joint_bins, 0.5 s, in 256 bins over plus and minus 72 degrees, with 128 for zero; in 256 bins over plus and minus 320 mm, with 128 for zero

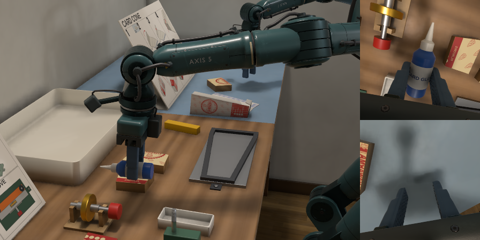R joints 93 56 -105 100 -92 79 -117, 461 -293 823, -1 -3 -100, -32 -95 4, 41. L joints 99 55 -117 40 109 -78 -10, 533 582 868, 6 1 -100, 12 -99 0, 31. Torso joints 319. Base. Camera 196 1377 1317, 27 -89 -37, -95 -30 1

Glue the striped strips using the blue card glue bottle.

128 128 128 128 128 128 128 96 137 131 122 141 131 127 143 66 128 128 128 128
